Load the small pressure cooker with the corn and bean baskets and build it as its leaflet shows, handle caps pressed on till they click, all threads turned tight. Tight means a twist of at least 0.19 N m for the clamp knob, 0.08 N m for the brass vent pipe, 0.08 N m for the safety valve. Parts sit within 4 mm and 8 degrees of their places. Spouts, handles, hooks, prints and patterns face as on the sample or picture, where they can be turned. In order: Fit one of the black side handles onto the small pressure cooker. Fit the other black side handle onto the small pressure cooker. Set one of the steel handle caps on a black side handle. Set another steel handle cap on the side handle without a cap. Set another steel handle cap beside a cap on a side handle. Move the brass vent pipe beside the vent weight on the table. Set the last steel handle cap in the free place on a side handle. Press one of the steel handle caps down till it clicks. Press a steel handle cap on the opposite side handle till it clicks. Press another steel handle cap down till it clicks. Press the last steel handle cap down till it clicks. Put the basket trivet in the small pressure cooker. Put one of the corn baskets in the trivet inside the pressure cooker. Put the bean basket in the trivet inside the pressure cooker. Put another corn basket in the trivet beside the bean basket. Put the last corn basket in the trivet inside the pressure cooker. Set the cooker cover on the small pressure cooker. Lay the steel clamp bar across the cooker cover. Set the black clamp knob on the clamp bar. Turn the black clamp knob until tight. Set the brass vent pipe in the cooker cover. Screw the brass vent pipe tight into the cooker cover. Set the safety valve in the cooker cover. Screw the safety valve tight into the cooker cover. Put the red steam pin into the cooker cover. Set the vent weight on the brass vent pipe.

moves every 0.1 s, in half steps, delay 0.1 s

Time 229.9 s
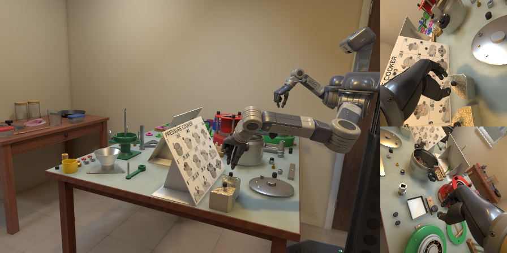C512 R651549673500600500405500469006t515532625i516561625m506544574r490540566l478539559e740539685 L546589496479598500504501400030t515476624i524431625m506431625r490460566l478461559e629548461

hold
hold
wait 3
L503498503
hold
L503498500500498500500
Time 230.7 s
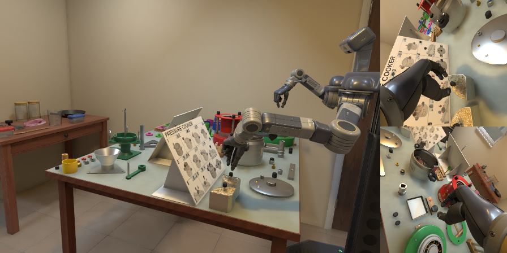C512 R651549673500600500405500469006t515532625i516561625m506544574r490540566l478539559e740539685 L546590496479598500504500400030t515476624i524431625m506431625r490460566l478461559e629548461

hold
hold
L503508500
L503518500
L501528499
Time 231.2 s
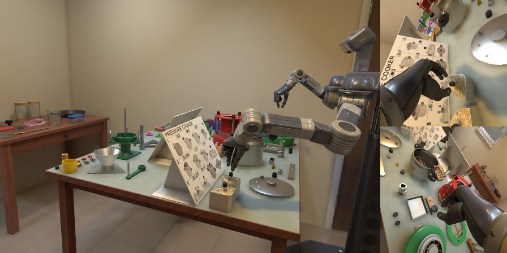C512 R651549673500600500405500469006t515532625i516561625m506544574r490540566l478539559e740539685 L546592496479598499505500400030t515476624i524431625m506431625r490460566l478461559e629549462

L501534499
L503530500
L504520499
L504510499
hold
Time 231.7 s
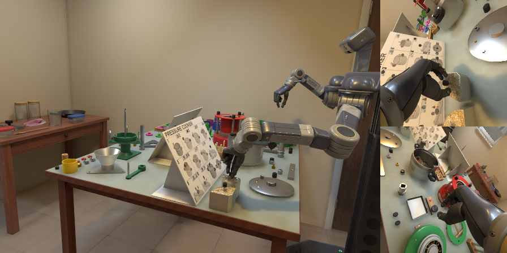C512 R651549673500600500405500469006t515532625i516561625m506544574r490540566l478539559e740539685 L546599496479598499505500400030t515476624i524431625m506431625r490460566l478461559e630553463

hold
Lt500495500i500504500m500504500
L500498500t500494500m500505500
Li500504500
Lt500495500i500505500m500505500
Lt500496500m500505500
